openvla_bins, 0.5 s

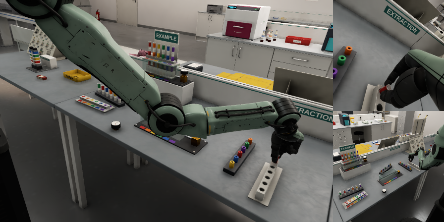R 411 167 870, -5 88 47, 78 -26 57, 2, tips 19 41 149, 21 72 150, 8 53 85, -13 49 75. Base. Camera 587, 5 -89 -45

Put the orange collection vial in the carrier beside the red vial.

123 97 120 128 131 129 26 128 122 128 127 132 128 128 128 131 128 127 130 128 128 128
